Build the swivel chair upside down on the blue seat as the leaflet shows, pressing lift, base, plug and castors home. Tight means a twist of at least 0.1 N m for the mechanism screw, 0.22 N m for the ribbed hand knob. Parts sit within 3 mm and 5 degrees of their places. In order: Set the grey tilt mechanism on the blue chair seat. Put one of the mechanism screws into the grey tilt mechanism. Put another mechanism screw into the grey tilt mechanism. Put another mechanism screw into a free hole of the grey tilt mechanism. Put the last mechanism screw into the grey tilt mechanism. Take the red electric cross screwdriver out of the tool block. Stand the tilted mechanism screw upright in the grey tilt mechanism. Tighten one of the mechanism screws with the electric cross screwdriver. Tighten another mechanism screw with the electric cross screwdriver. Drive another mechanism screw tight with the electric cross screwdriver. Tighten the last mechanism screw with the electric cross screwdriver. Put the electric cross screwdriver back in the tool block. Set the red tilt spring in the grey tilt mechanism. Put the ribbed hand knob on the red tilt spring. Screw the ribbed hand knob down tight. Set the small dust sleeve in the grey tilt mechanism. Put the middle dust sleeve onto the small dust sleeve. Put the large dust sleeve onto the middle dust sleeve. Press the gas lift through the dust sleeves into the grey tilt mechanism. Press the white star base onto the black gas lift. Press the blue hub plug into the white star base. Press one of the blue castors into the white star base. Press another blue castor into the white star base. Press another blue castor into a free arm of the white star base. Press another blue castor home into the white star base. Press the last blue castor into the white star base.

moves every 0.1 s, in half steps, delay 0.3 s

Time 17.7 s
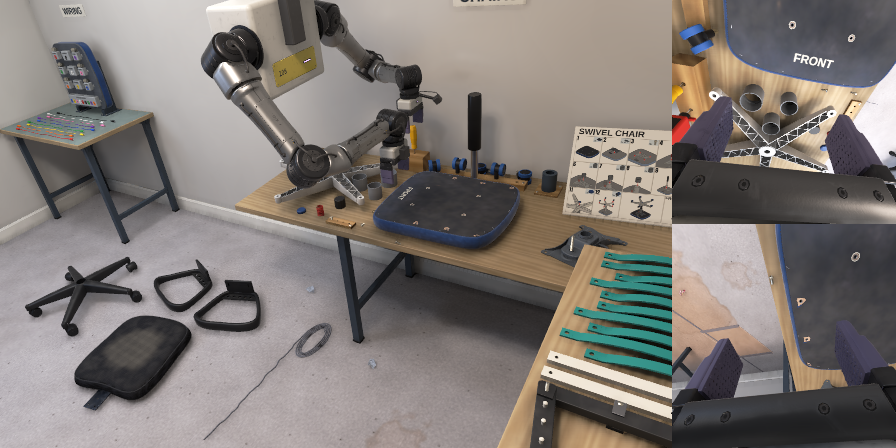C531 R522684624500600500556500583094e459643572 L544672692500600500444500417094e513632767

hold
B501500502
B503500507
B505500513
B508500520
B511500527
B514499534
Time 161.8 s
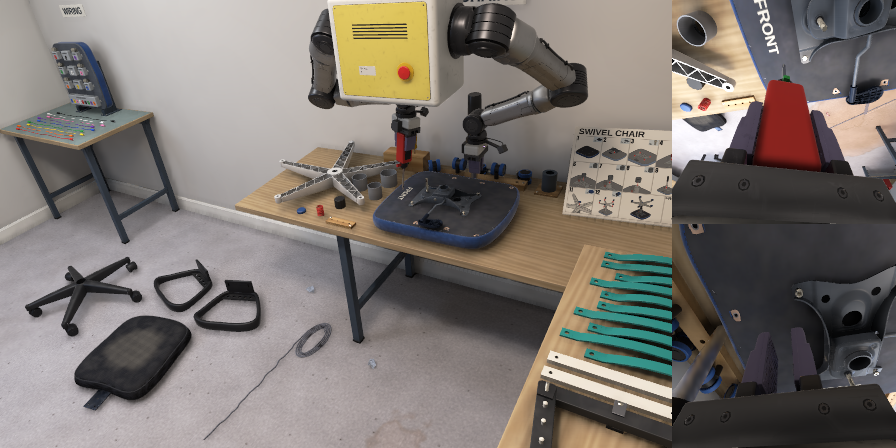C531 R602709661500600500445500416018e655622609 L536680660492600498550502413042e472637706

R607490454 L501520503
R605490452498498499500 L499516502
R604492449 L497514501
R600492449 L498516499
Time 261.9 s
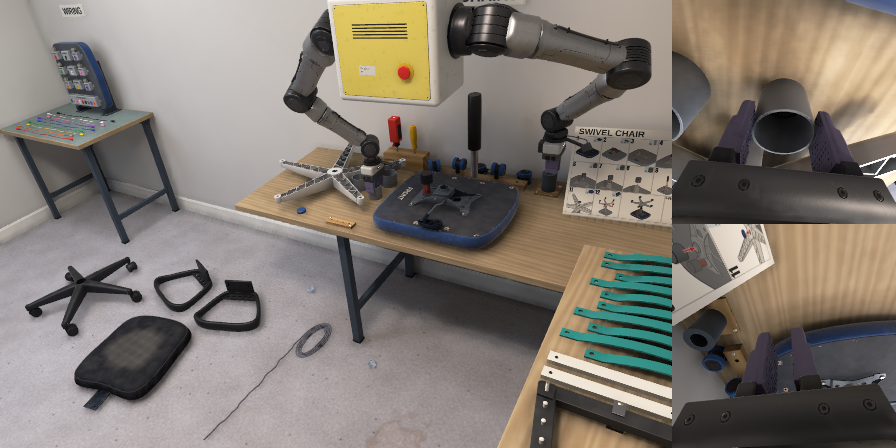C531 R653705637500600499446499416018e671604579 L505734704500600500445500417054e447631703

L527428433489516506500
L539436414488518504500
L549446405488518502500
L553454405491520501500
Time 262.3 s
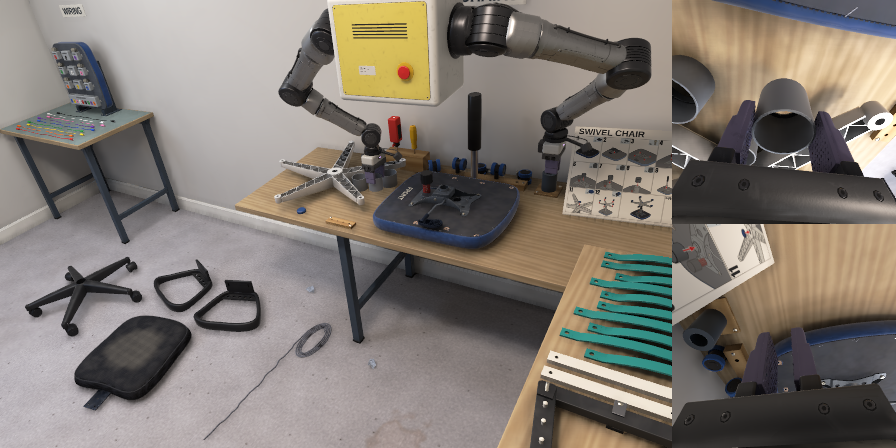C531 R653705637500600499446499416018e671604579 L508720695497600495439494421054e445625706

L556462404494522498500
L556466404494522498500
L556470402494522498500
L561472406497526497500
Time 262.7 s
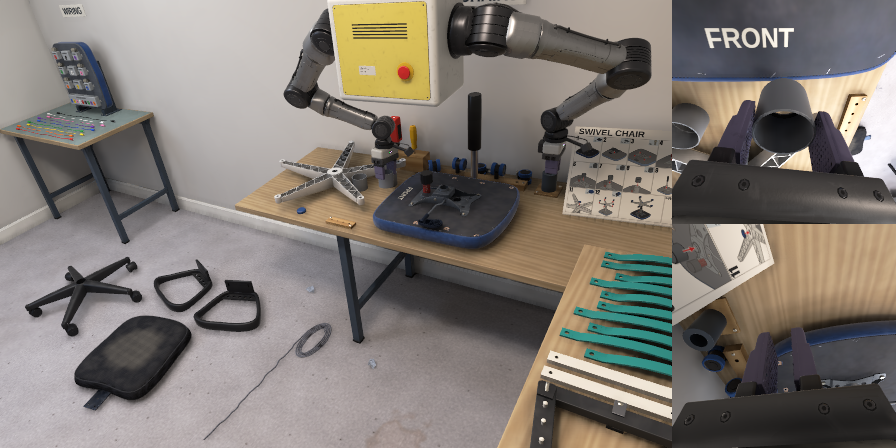C531 R653705637500600499446499416018e671604579 L519710675496599490428490431054e451630705

L569474413497530497500
L580478424500534496500e603538485
L592492453506540496500
L600504482511544494500
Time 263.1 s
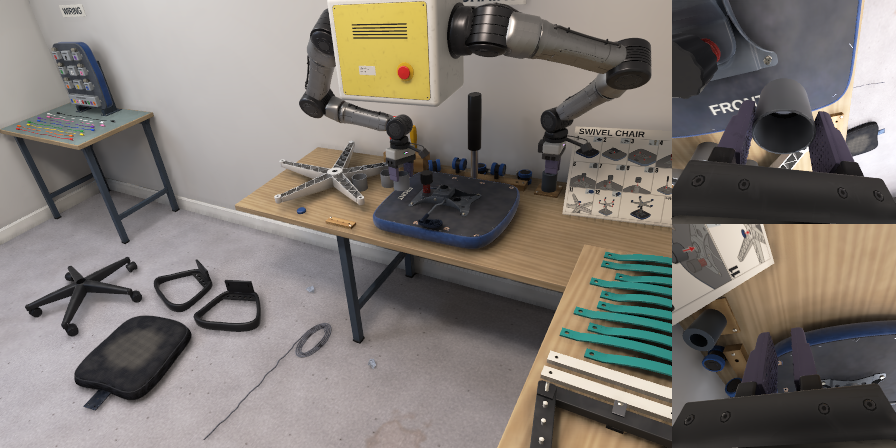C531 R653705637500600499446499416018e671604579 L535703652495599488414490450054e467641701

L581510507512538492500
L553512519513528490500
L522508515509514493500
L506502507
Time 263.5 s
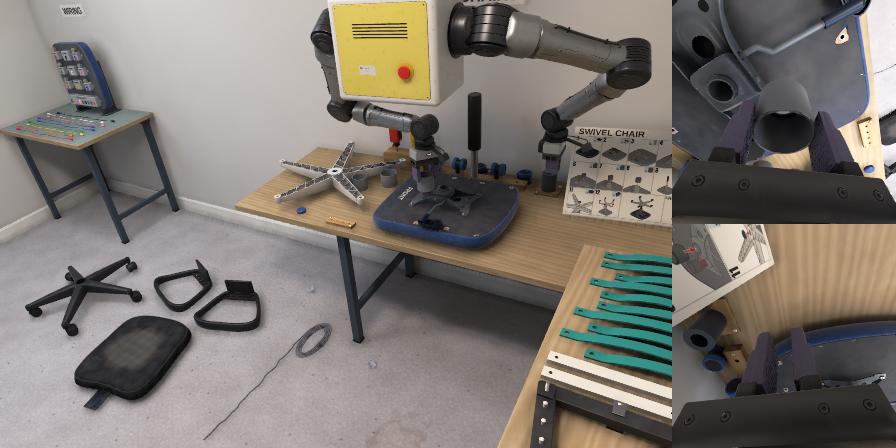C531 R653705637500600499446499416018e671604580 L553703648497600496403496475054e490644699

hold
L500500500
L502500501
L512500507
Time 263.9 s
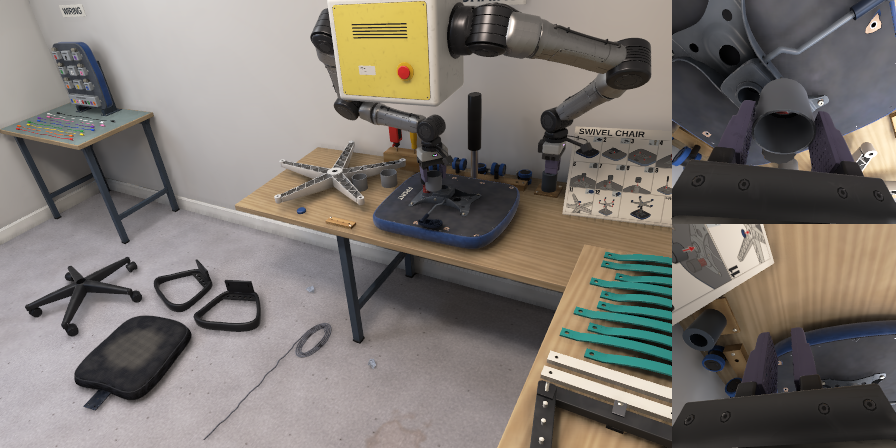C531 R653705637500600499446499416018e671604580 L556704650500600500402500481054e493644700

L528502516
L543502522
L547504523
L532508517
L512512507
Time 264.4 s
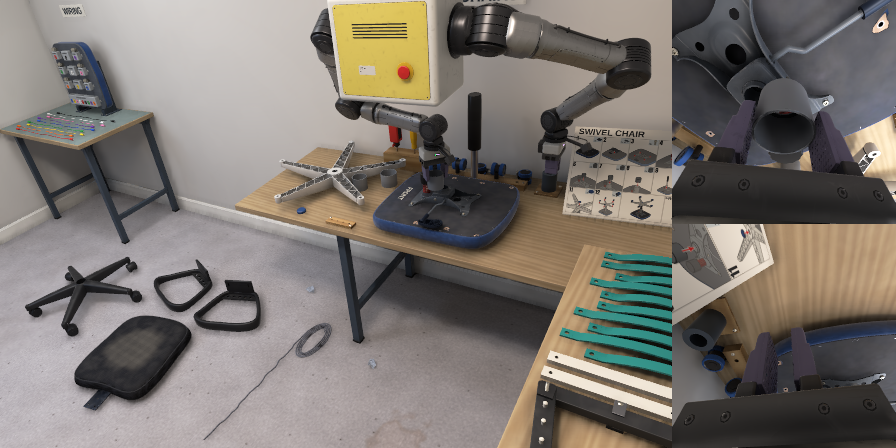C531 R653705637500600499446499416018e671604579 L561705653500600500402500481054e496643700

L502508501
hold
hold
hold
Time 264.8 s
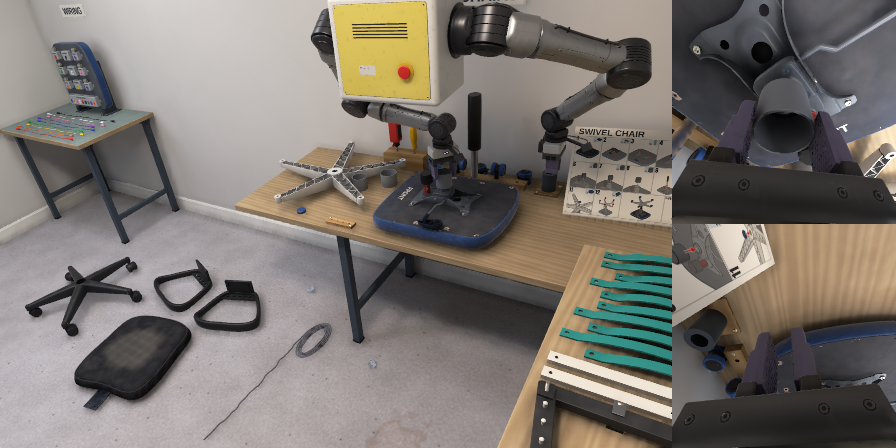C531 R653705637500600499446499416018e671604580 L566707655500600500402500481054e499643700

L498502499
L498506499
L500508500
L500508500
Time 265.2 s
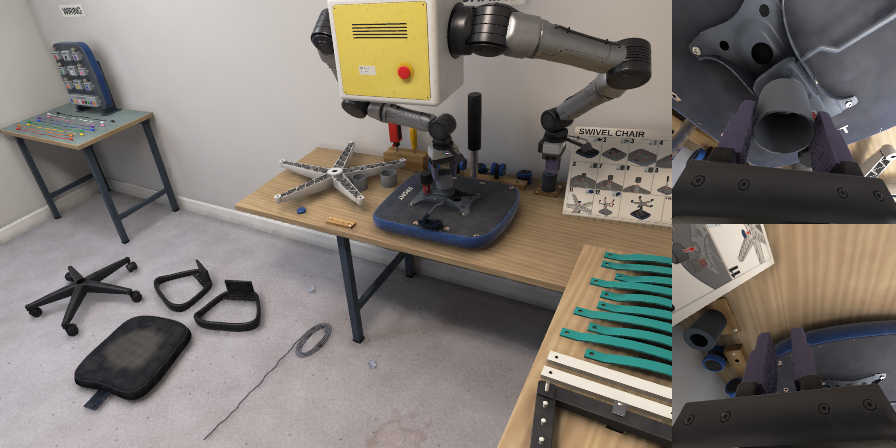C531 R653705637500600499446499416018e671604579 L566707655500600500402500481054e499643700

L500508500
L500510500
L500510500
L500508500
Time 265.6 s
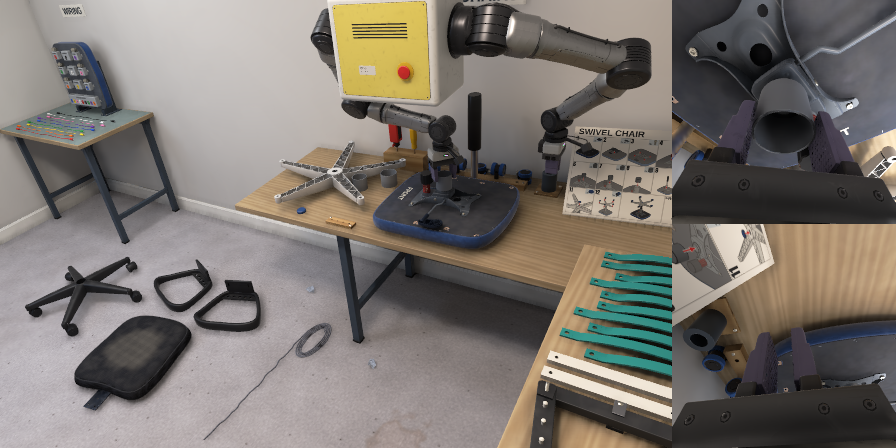C531 R653705637500600499446499416018e671604579 L566709655500600500402500481054e499643699

L500506500
L502506501
hold
L500500500
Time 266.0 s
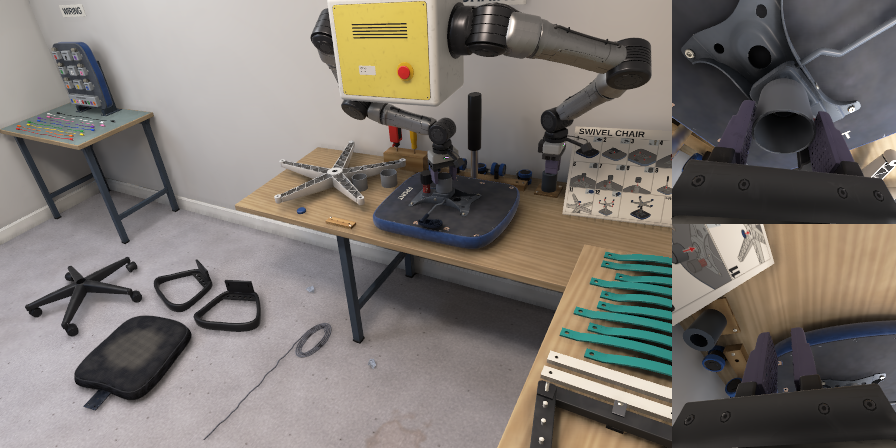C531 R653705637500600499446499416018e671604579 L566710655500600500402500481054e499644698

hold
hold
hold
hold
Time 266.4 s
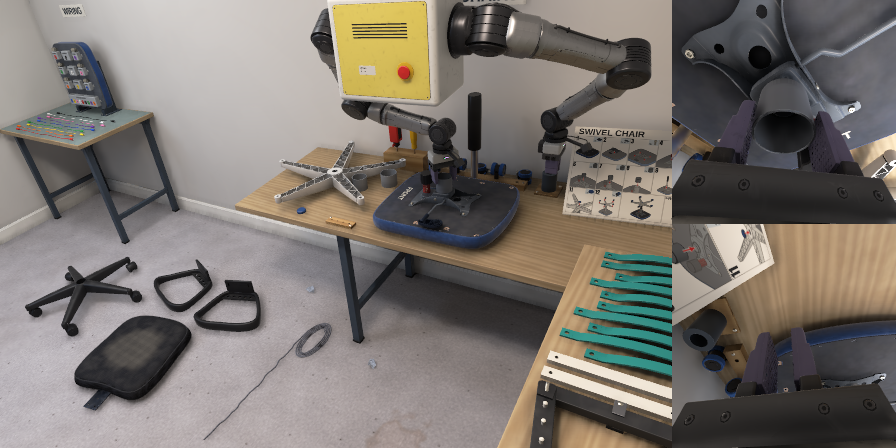C531 R653705637500600499446499416018e671604579 L566710655500600500402500481054e499644698

hold
L501500503
hold
hold
L500500500499500502512
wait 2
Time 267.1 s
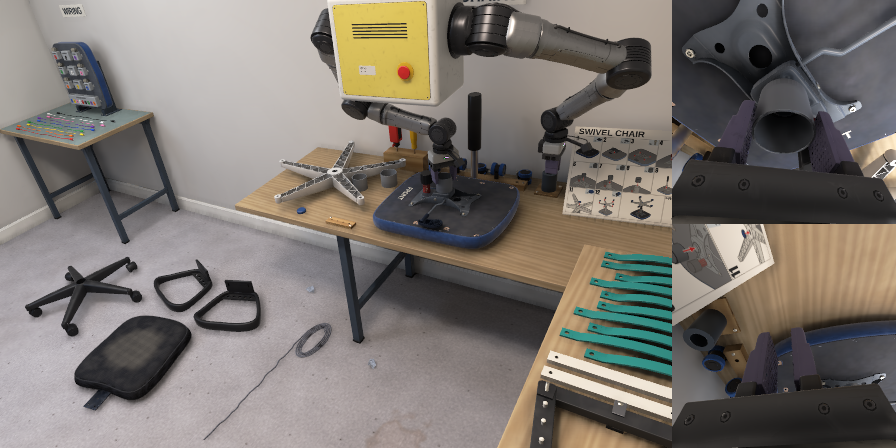C531 R653705637500600499446499416018e671604579 L566710655500600500402500481054e499644698

hold
L500498500
L498480499
L494462504500494500504
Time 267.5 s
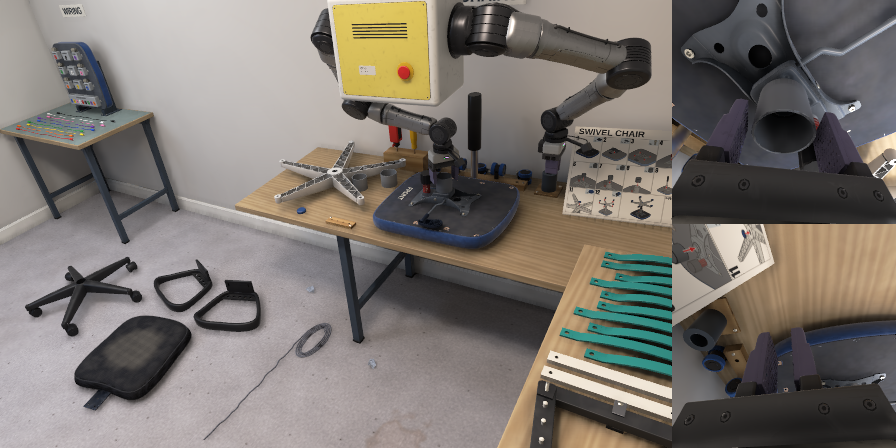C531 R653705637500600499446499416018e671604579 L566710655499600500402499481066e500644698

L481454520500474500500
L464454535500454500500
L451464547500446500500
L446478554500442500500
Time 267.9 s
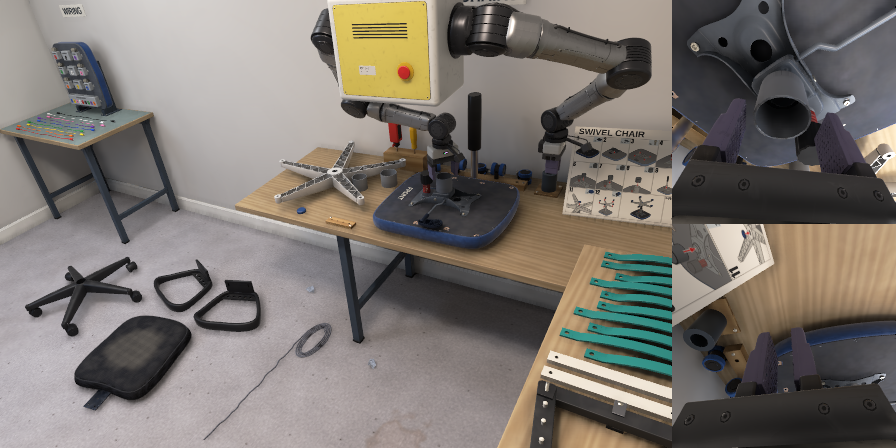C531 R653705637500600499446499416018e671604579 L563702658500600500405500468070e497642701

L443492557500440500500
L440502558499442502500
L437510556499442502500
L434518558499442502500
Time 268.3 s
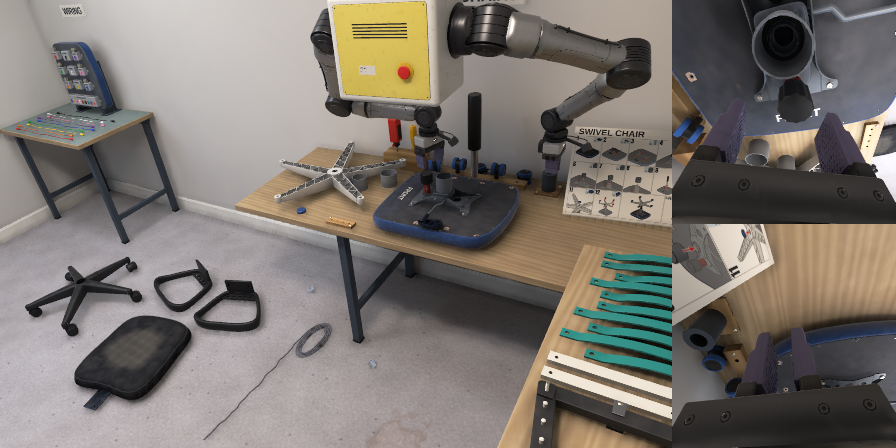C531 R653705637500600499446499416018e671604579 L553698669500600499425500434070e480640704

L431524559499442502500
L429528560502442501500
L426530561502442501500
L425532563501442503500
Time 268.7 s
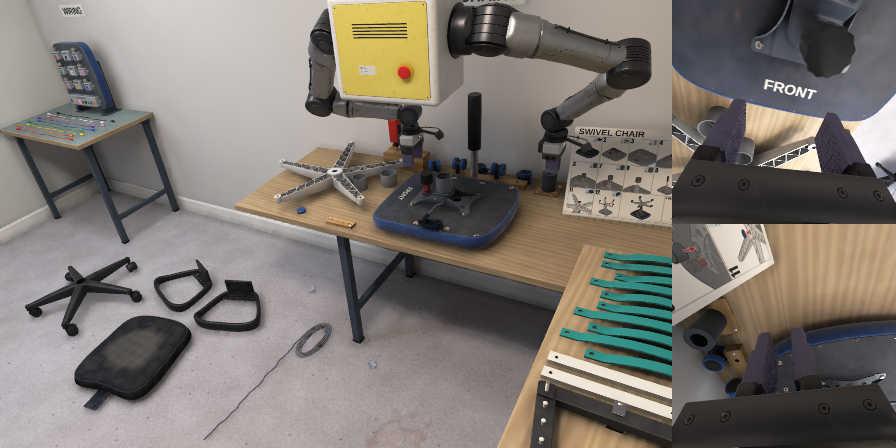C531 R653705637500600499446499416018e671604579 L536702683499600498466498406070e462637703

L425532565501442503500
L425534565502442501500
L424534566502442501500e451470493
L424532566502444501500
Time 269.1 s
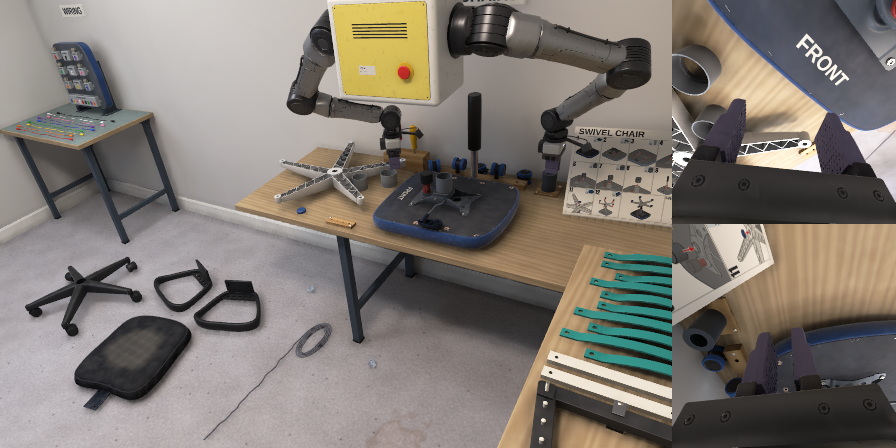C531 R653705637500600499446499416018e671604579 L522708695499600499504499400070e447632700

L427528570502444501500
L426528565500442500500
L430526562501440498500
L438524559503444499500
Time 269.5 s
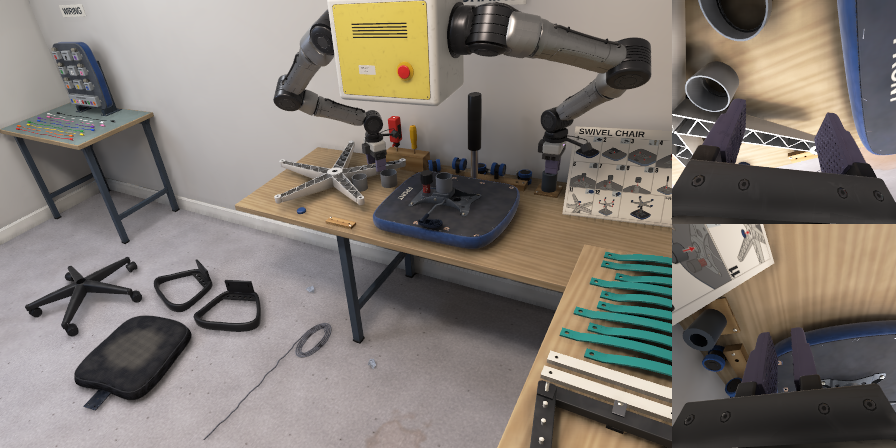C531 R653705637500600499446499416018e671604580 L505715710499600499547500412070e437626699

L452518545503456499500
L469512529503468499500
L484508513501482498500
hold
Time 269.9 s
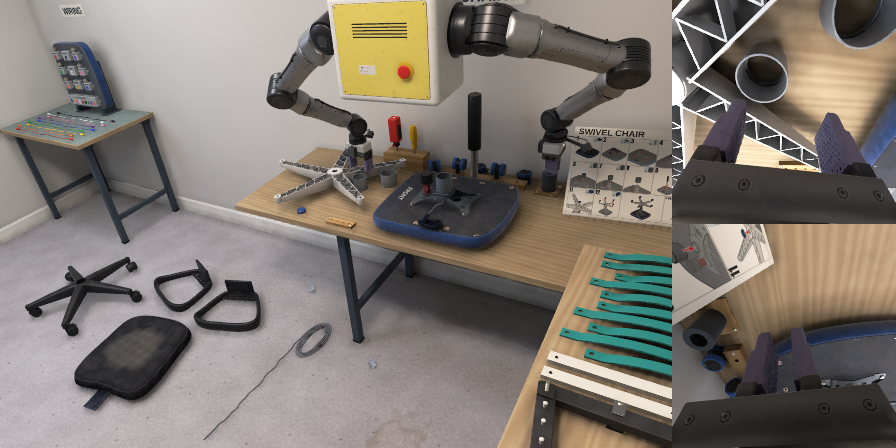C531 R653705637500600499446499416018e671604580 L492720723500600500578500438070e433624697

hold
hold
hold
L527498498499502502496
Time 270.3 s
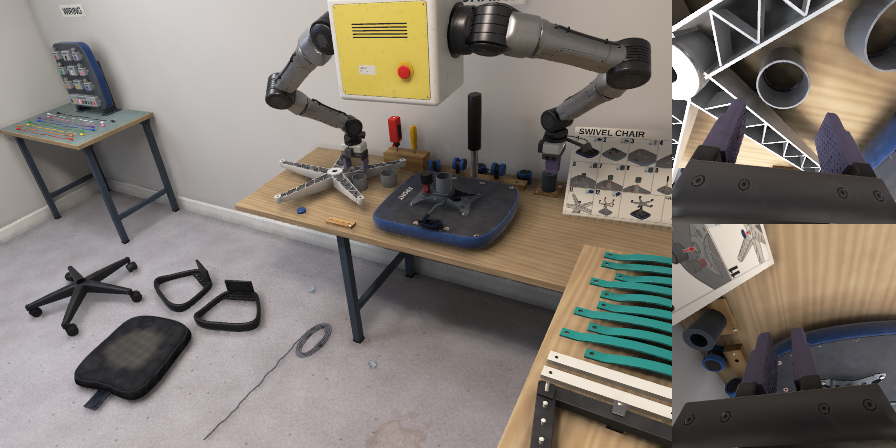C531 R653705637500600499446499416018e671604580 L490721725501600500583499444070e432624696

L546498497
L538500498
hold
L497500501502500501496
hold
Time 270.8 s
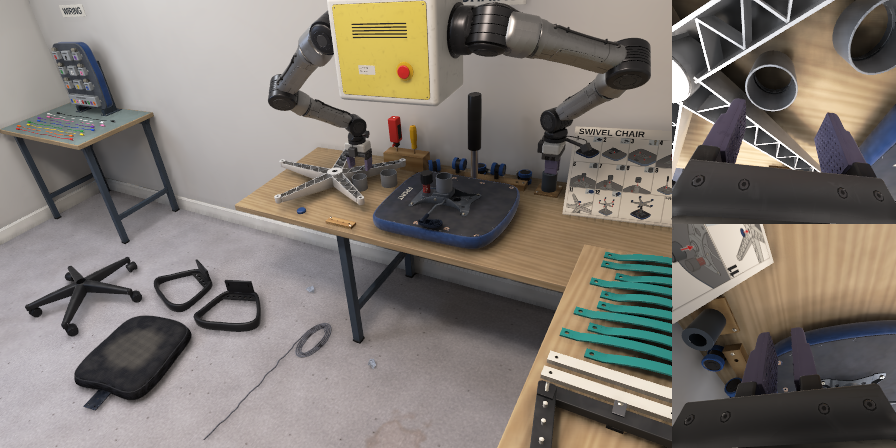C531 R653705637500600499446499416018e671604580 L496721724500600500583500444069e436627697

L503500499500500500496
hold
L500500500500500500496
hold
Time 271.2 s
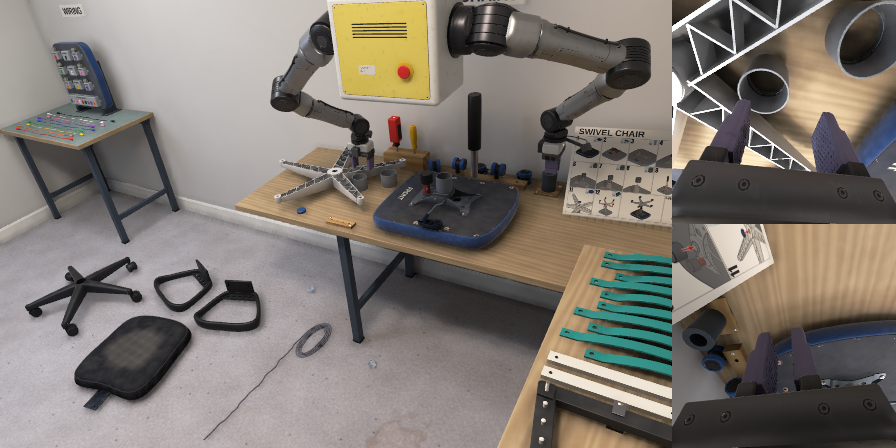C531 R653705637500600499446499416018e671604580 L496721724500600500583501444059e436627697

L500498500500500500496
L500500500
L500500500500500500496
L500500500
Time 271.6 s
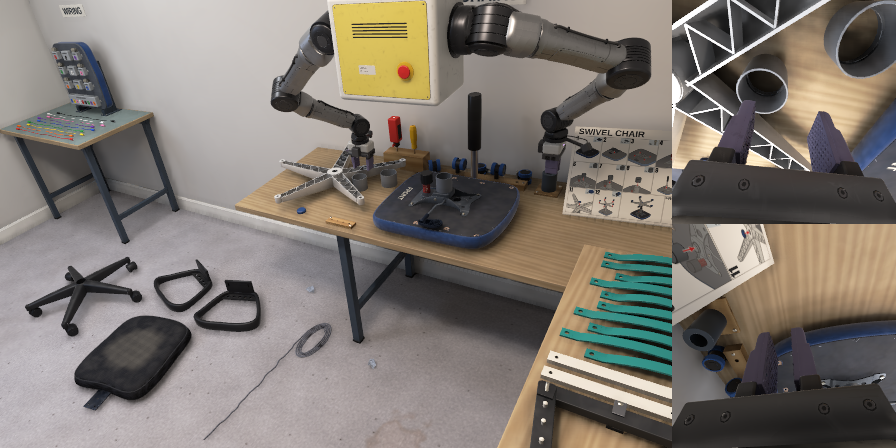C531 R653705637500600499446499416018e671604580 L496721724500600500583501444051e436627697

L500500500500500500496
hold
L500502500500500500496
L500514500
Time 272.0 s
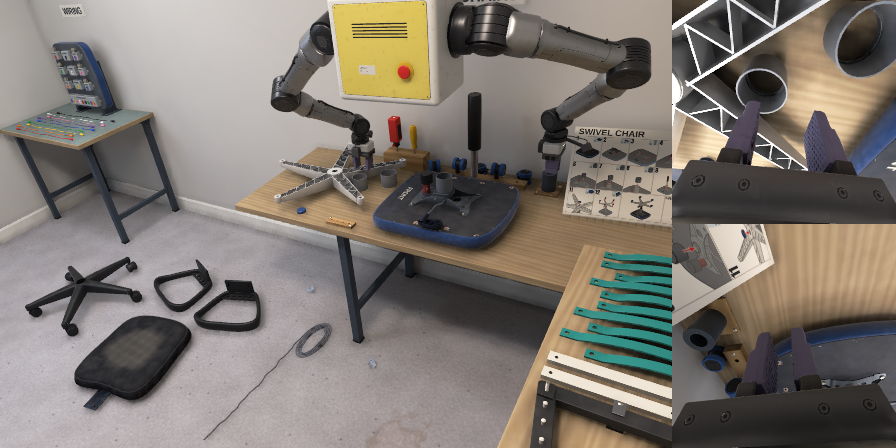C531 R653705637500600499446499416018e671604580 L496721724500600500583500444042e436627697

L500530500500498500496
L501544498
L499548497500500500496
L500544500
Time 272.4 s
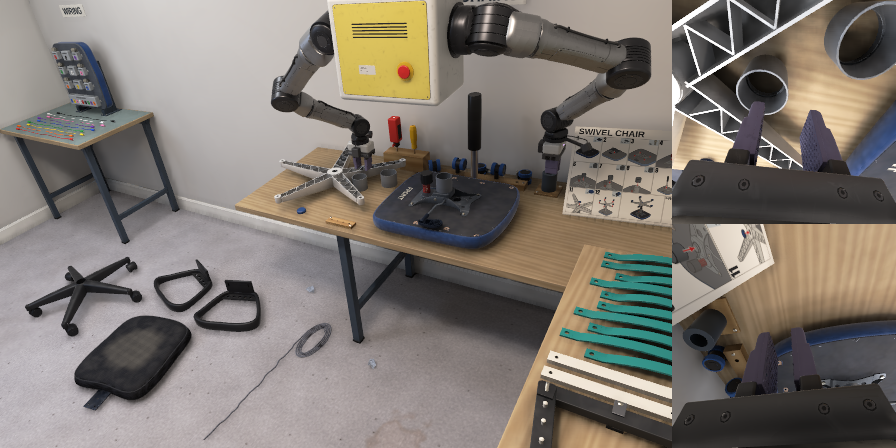C531 R653705637500600499446499416018e671604580 L496723724500600500583501444035e437629696

L499536502500500500496
L500524500
L500514500500500500496
L500508500
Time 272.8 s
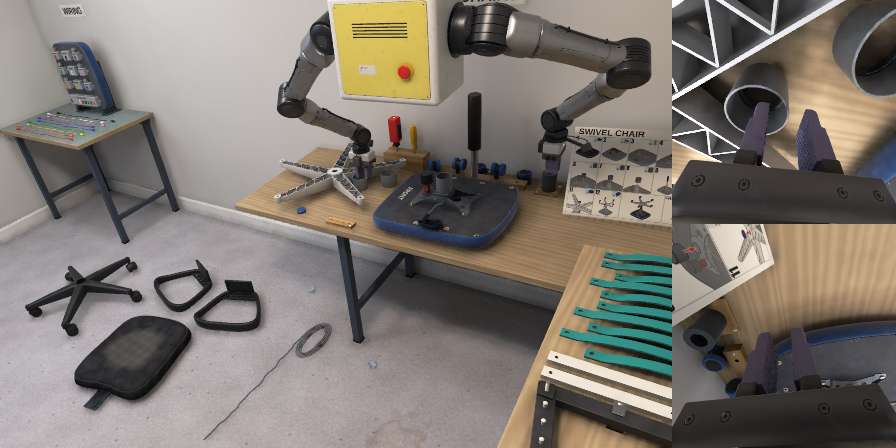C531 R653705637500600499446499416018e671604580 L496733724500600500583500444027e442634694

hold
hold
L500498500500500500496
hold
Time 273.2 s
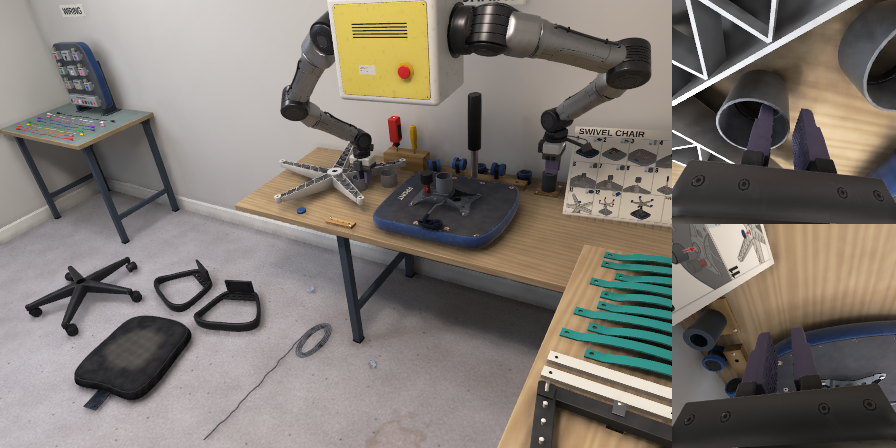C531 R653705637500600499446499416018e671604580 L496736724500600500583500444022e443636694

L500500500500500500496
hold
L500500500501500498496
hold
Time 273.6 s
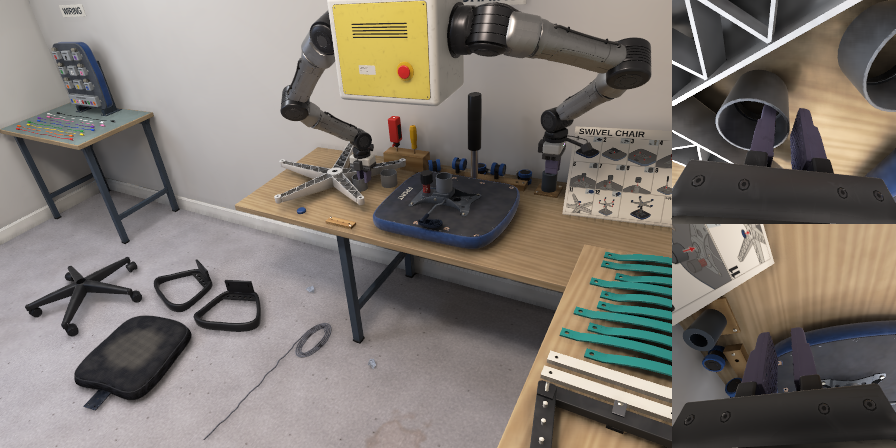C531 R653705637500600499446499416018e671604580 L496736724500600500583500444015e443635694

L500500500500500500497
L500500500
hold
hold
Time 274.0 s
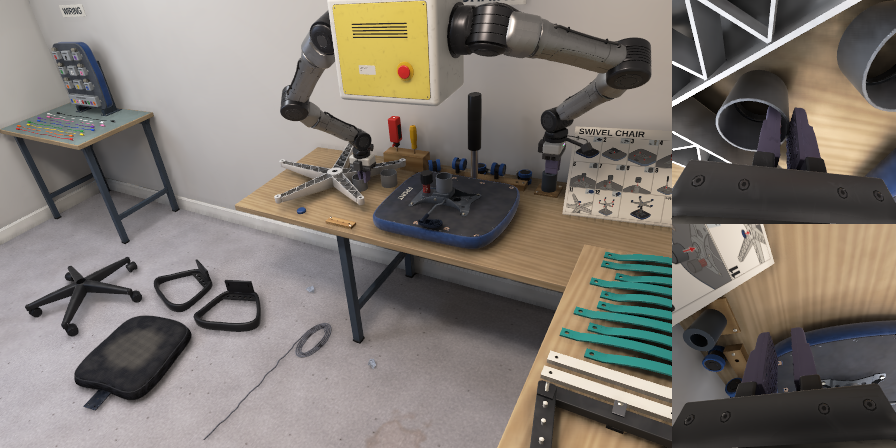C531 R653705637500600499446499416018e671604580 L496736724501600500583500444009e443635694

L500482500500500500497
L503462497500502500500e481476514
L520440487496512500500
L544426470490524503500
